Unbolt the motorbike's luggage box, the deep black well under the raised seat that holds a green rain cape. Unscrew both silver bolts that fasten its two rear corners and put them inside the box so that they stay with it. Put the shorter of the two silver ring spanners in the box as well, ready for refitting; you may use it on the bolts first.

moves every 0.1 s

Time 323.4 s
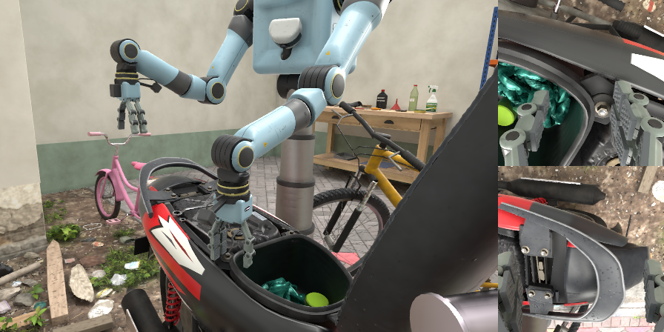C513 R411534499501600500432500573104e465502551 L492588412500600506415497552060e544497458

R501499502 L520495532
L521499527
L511505512
L501507495
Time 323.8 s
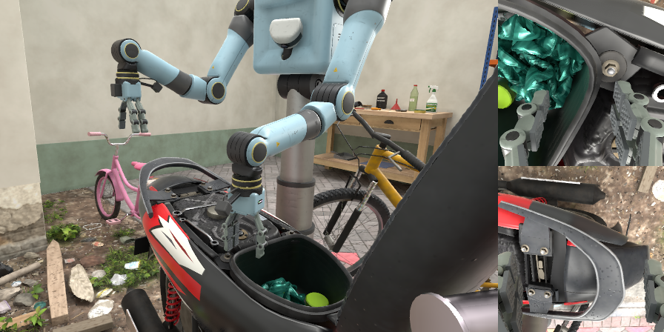C513 R411533500501600500432501573104e465502551 L499588420500600505415497552060e554507469

L496504483
L492501476
L488501469
L488499478
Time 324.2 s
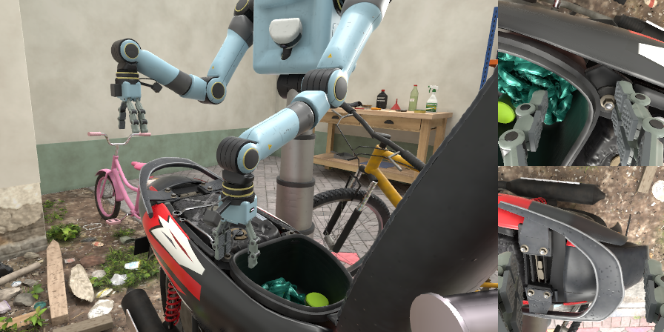C513 R411533500500600500432501573104e465502552 L493589411500600506415497553062e546499459

R500500499 L489495493
L494495503
hold
R500499501
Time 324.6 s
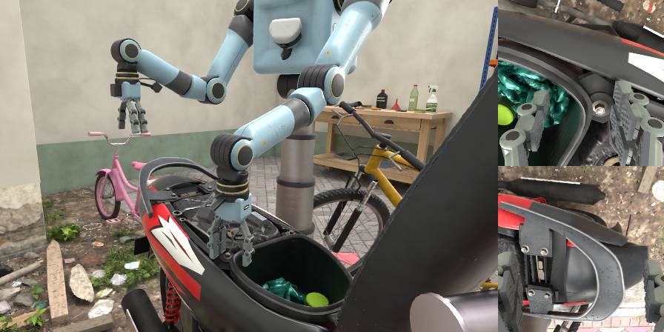C513 R411533499501600500432501573104e465502551 L492588411500600505415497552060e544497458

L500500500
hold
L507498509
L518496524500499500500
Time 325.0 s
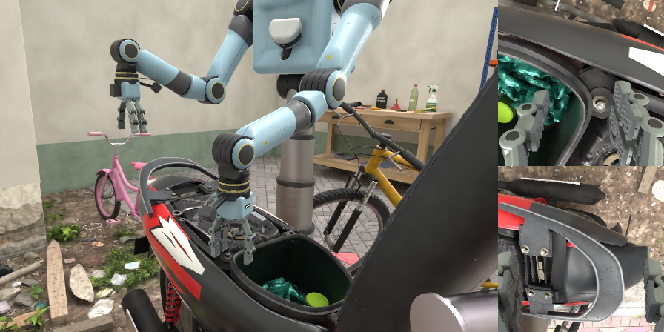C513 R411533499501600500432501573104e465502551 L492587412500600505415497552060e546499460

L523498530
L515503518
R500500500 L504507502
L497505487
